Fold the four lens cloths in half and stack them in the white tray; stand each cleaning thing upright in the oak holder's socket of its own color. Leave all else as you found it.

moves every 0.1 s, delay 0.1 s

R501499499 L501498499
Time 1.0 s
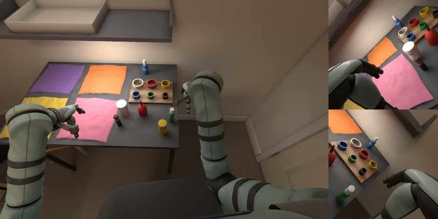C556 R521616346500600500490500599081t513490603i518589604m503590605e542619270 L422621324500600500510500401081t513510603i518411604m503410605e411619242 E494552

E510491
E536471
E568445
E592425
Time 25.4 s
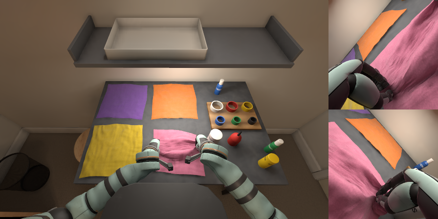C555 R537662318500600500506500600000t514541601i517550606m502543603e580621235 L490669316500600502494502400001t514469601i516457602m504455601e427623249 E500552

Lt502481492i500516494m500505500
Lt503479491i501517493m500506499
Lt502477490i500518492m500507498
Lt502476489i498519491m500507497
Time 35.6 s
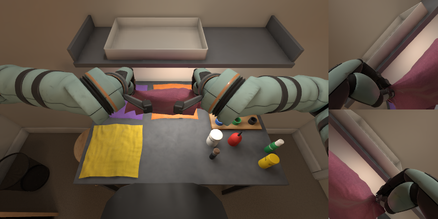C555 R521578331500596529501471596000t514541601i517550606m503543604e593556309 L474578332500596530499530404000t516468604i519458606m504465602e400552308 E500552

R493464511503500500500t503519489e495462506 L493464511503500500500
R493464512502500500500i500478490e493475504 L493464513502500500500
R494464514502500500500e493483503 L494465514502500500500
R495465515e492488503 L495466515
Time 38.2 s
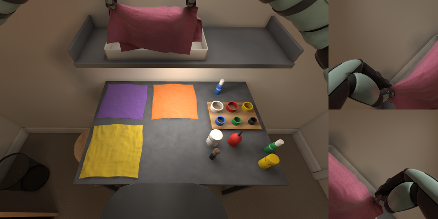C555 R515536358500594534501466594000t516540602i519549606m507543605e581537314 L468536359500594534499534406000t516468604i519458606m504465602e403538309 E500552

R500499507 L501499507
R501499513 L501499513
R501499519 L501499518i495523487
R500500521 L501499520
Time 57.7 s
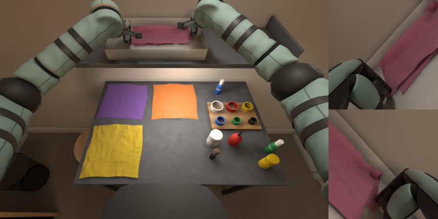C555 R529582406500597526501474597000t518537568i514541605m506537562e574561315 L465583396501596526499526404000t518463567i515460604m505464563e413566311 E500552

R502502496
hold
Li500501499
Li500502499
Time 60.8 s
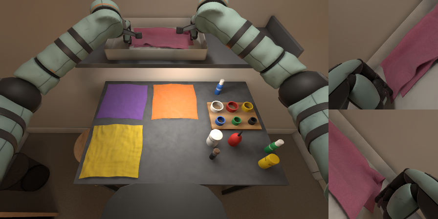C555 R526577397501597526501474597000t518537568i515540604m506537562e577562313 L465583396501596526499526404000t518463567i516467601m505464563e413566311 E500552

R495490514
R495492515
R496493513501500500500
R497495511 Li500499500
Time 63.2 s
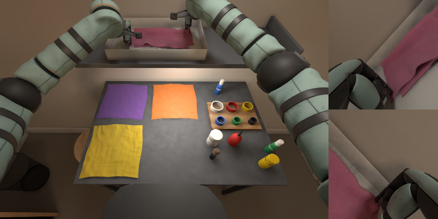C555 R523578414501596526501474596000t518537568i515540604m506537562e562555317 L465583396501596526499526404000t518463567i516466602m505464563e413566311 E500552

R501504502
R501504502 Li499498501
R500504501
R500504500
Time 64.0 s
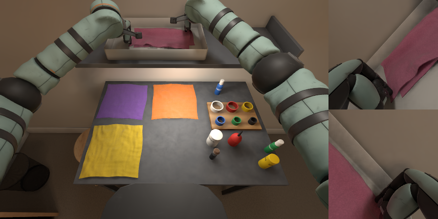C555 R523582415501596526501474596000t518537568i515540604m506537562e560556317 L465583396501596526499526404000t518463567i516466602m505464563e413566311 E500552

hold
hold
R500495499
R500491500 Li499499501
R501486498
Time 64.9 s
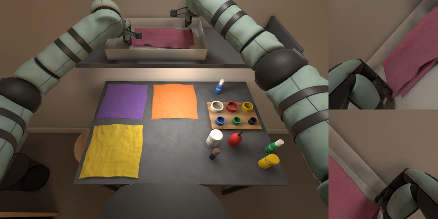C555 R523575413501596527501473596000t518537568i515540604m506537562e564554317 L465583396501596526499526404000t518463568i516465602m505464563e413566311 E500552

R501497480e516506498 Li499497501
R500499479
R500501479 Li500499501
R500500480 Li500501500
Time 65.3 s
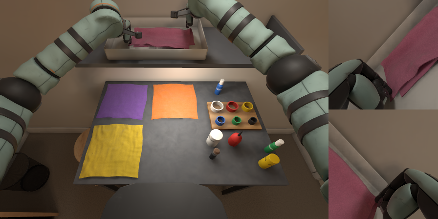C555 R523573404501596527501473596000t518537568i515540604m506537562e571558316 L465583396501596526499526404000t518463567i515464602m505464563e413566311 E500552

R499501480
R499502480 Li500502499
R500503481
R500504483 Li500502499
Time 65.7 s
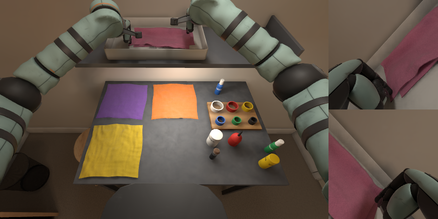C555 R522575395500596527501473596000t518537568i515540604m506537562e576562314 L465583396501596526499526404000t518463567i516466602m505464563e413566311 E500552

R500505486
R500504490 Li500502499
R499502493 Li500502499
hold
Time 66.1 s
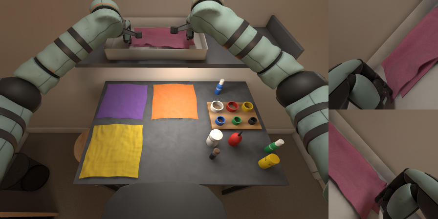C555 R522577390500596527502473596000t518537568i515540604m506537562e578565313 L465583396501596526499526404000t518463568i516467601m505464563e413566311 E500552

R500499498 Li500502499
hold
hold
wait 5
R500495499 L500495499
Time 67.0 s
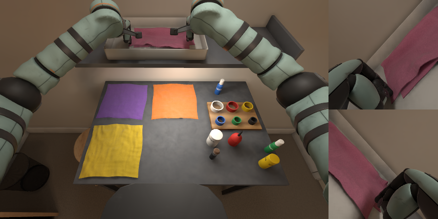C555 R522577390500596526501474596000t518537568i515540604m506537562e578565312 L465583396501596526499526404000t518463567i516468600m505464563e413566311 E500552

R501491499 L500490499
R502489499 L500484499i499496502
R502488499499501500500 L500479498i498493504
R503489499498505501500 L499477498i498492504
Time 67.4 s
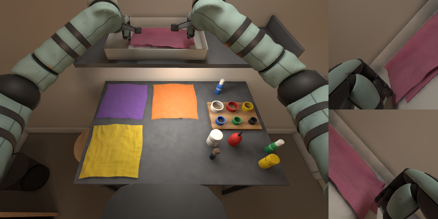C555 R523573390501597525503475597000t518537568i515540604m506537562e578563313 L465576396501596526499526404000t518463567i515463603m505464563e413563312 E500552

R503493499497509501500 L498478499i499495502
R503495499496512501500 L498481500499500501500
R502495500495514502500 L498484500498500500500
R502497500494515502500 L498487499498500500500
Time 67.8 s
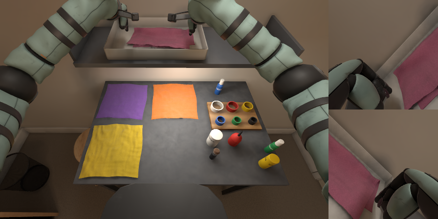C555 R524571390502598518522482596000t518537568i515540604m506537562e573560315 L464569397501597524499524403000t518463568i515462604m505464563e414559313 E500552

R502497500494515502500 L497490499i500499501
R502497499494515502500e483489504 L497491500499500500500
R502497499495515502500 L497493500499500500500
R502498499495515501500 L498494499499501500500i500498501
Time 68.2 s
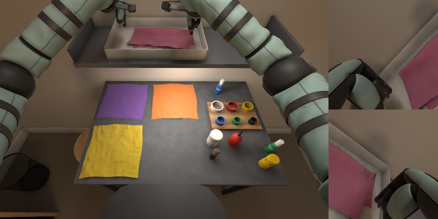C555 R525571391502600510542490590000t518537568i515540604m506537562e566556317 L463566397500597523499523403000t518463568i515461604m505464563e415556313 E500552

R501498499494514502500 L498495499498500500500
R502498499495512502500 L498496500
R502498499496511501500 L499497499499500500500
R501498498497508501500
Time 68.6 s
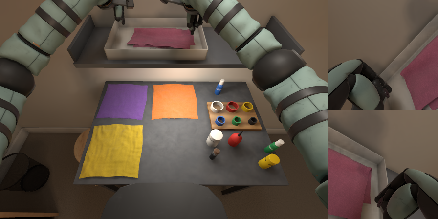C555 R526571391500600501560499580000t518537568i515540604m506537562e558553317 L462565397500598520499520402000t518463567i515459605m505464563e415555314 E500552

R501499498499505500500 L500498499
R501499498500502500500 L500498499500500501500
hold
hold
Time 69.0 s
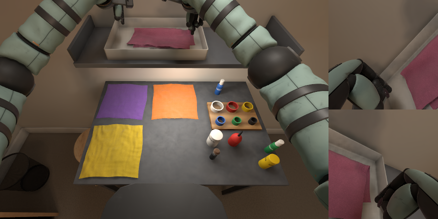C555 R526571391500600500562500578000t518537568i515540604m506537562e557552318 L461565397500598520498520402000t518463567i515459605m505464563e415555314 E500552

R501498498
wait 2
R501498497
hold
R501498498
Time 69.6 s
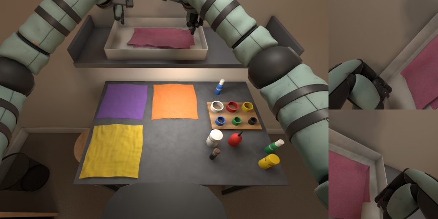C555 R526571391500600500562500578000t518537568i515540604m506537562e557552318 L461565397500598520498520402000t518463567i515459605m505464563e415555314 E500552

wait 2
Rt500500501i499503501
Rt499499512i498515503
Rt498486531i498528504
Rt496462534i499542499
Rt496454523
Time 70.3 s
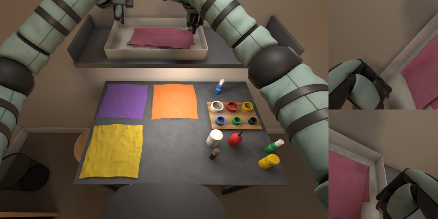C555 R526571391500600500562500578013t515526597i512564608m506537562e557552318 L461565397500598520498520402000t518463567i515459605m505464563e415555314 E500552

Rt498466507i501525495
Rt499483498
Rt500494498
Ri500505498
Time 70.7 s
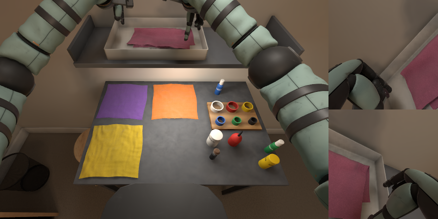C555 R526571391500600500562500578057t513492604i513585605m506537562e557552318 L461565397500598520498520402000t518463567i515459605m505464563e415555314 E500552

hold
hold
hold
R501499498t500511501i500495500
R501500498t500516501i500489500
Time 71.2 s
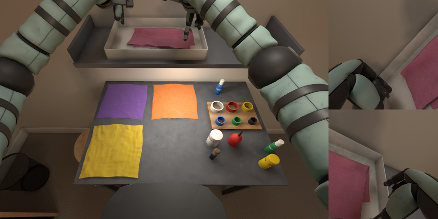C555 R526571391500600500562500578059t513490603i513585605m506537562e557552318 L461565397500598520498520402000t518463567i515459605m505464563e415555314 E500552

R501502498t500516501
R501503498t500514500i500494498
R501503497t499514500i499493499
R501502497t499511500i499489500
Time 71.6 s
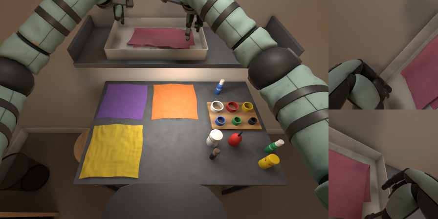C555 R526573391500600500562500578034t513509604i513573605m506537562e557553317 L461565397500598520498520402000t518463567i515459605m505464563e415555314 E500552

R500502498t500503500i500488500
R500503498t500502500i500495500
R501503498t500502500i500496500
R501503498500501500500t500499500i500499500
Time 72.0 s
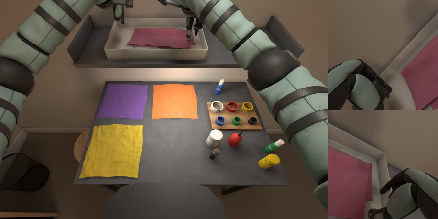C555 R526574390500600500562500578022t512516604i513562605m506537562e558555317 L461565397500598520498520402000t518463567i515459605m505464563e415555314 E500552

R501503498t501507499i501491499m500500499
R501502498t500501500i500499500m499500500
R501502498t501507499i501494499
R500503497t500499500i500503500m500500501
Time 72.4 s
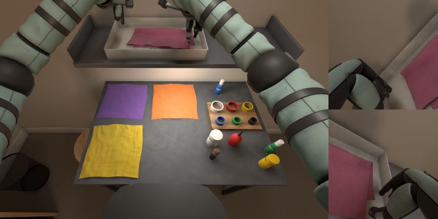C555 R526576390500600500563500578016t513519604i513558605m505537562e558556317 L461565397500598520498520402000t518463567i515459605m505464563e415555314 E500552

R500503497
R501503498i499504501
R501502498
R501501498
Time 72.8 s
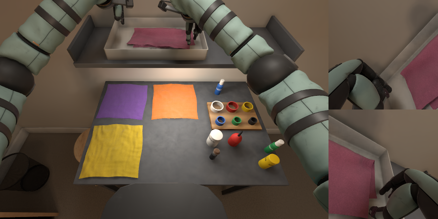C555 R526578390500600500563500578018t513519604i513561605m505537563e558557317 L461565397500598520498520402000t518463567i515459605m505464563e415555314 E500552

R501500498
R501500498
hold
hold
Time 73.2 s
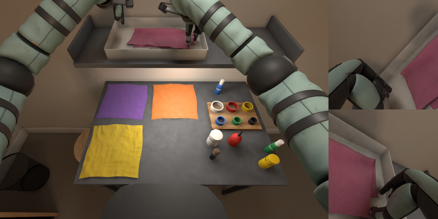C555 R526579390500600500563500578018t513518604i513561606m505537563e558557317 L461565397500598520498520402000t518463567i515459605m505464563e415555314 E500552

hold
R500499498
R500500498
R500501498
R500502498
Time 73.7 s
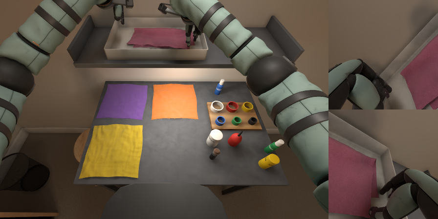C555 R526580390500600500563500578018t513518604i513561606m505537563e558557317 L461565397500598520498520402000t518463567i515459605m505464563e415555314 E500552

R500502498501499499500
R500501498
R500501498
R500501498
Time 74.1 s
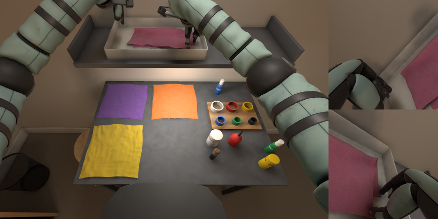C555 R525581390501600501562499578018t513518604i513561606m505537563e558558317 L461565397500598520498520402000t518463567i515459605m505464563e415555314 E500552

hold
R501500499
hold
hold
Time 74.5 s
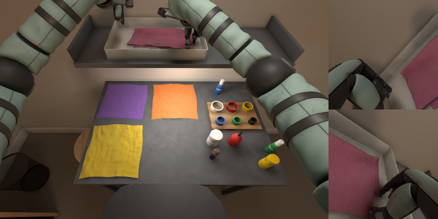C555 R526582391501600501562499578018t513518604i513561606m505537563e558559317 L461565397500598520498520402000t518463567i515459605m505464563e415555314 E500552

R500499498
R500500498
hold
R501499498
R501500498
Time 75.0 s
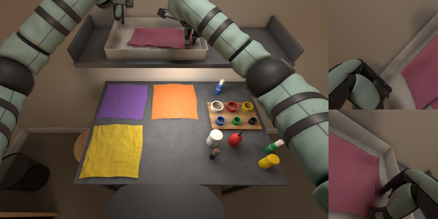C555 R525583391501600501562499578018t513518604i513561606m505537563e558559317 L461565397500598520498520402000t518463567i515459605m505464563e415555314 E500552

hold
hold
R501500498t500499501
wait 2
Rt499505500i500494500
R500500497
R499500496t499505500i500494500
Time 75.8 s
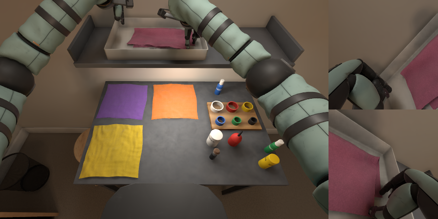C555 R525582390501600501562499578013t513521605i513557606m505537563e558559317 L461565398500598520498520402000t518463567i515459605m505464563e415555314 E500552

Rt500505500i500493500
R499501497t500504500i501493500
R499501496t500505500i501493500
R499501496t500505500
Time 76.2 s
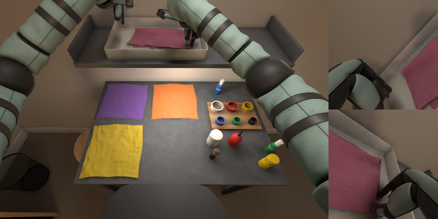C555 R525582389501600501562499578004t513527605i513549606m505537563e558560317 L461565398500598520498520402000t518463567i515459605m505464563e415555314 E500552

R499501497t500505500
R499501497t500506498i501492497
R499501496t502515494i503482493m500500497
Rt502517493i504480492
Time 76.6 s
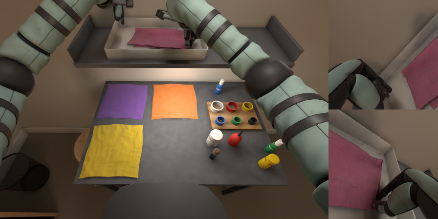C555 R524583389501600501562499578000t513534603i514541604m505537562e558560317 L461565398500598520498520402000t518463567i515459605m505464563e415555314 E500552

R500501497t501511496i502488495
Rt502509497i502490496m500500497
Rt502506498i501493497
R500501498t501504499i499496498m500500497
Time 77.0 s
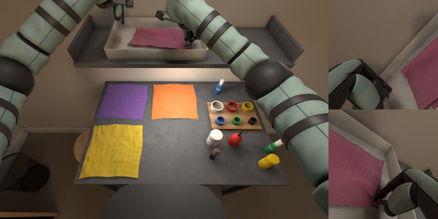C555 R524583388501600501562499578000t512534603i515540604m505537558e558561317 L461565398500598520498520402000t518463567i515459605m505464563e415555314 E500552

Rt501502500i499498499m500500497
Rt501500500i500499500
Ri500499500m500500499
Rt502499500i500499500m500500501
Ri500501500m500500503
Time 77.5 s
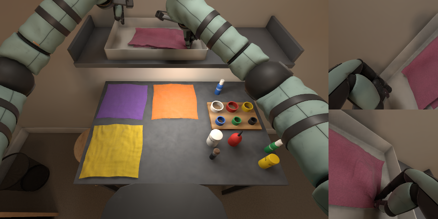C555 R524583388501600501562499578000t511532603i514541605m506537556e558560317 L461565398500598520498520402000t518463567i515459605m505464563e415555314 E500552

Rt502499501m500500503 L502500498
Rt501499501m500500503 L504502496501500500500
Rm500500502 L506505493502500499500
Ri500501501m500500502 L509509490502500499500
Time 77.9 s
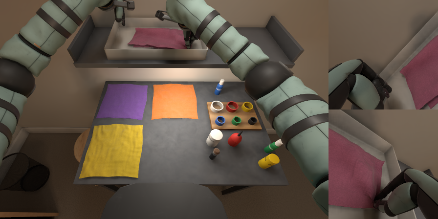C555 R524583388501600501562499578000t512532604i514543605m506537559e558560317 L463567396501597522499522403000t518463567i515459605m505464563e415557314 E500552

L510512490502500500500
L511513490502500500500
Ri499500500m500500501 L510514491
Rt501500501 L510515493
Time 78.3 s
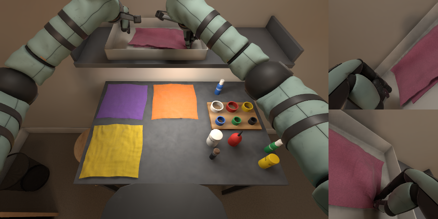C555 R524583389501600501562499578000t512532604i514542605m505537561e558560317 L468574392500597524499524403000t518463567i515459605m505464563e414562313 E500552

L509515495
Rt501500500i500499500 L507512495
Rt501500500 L506509496
L504507498
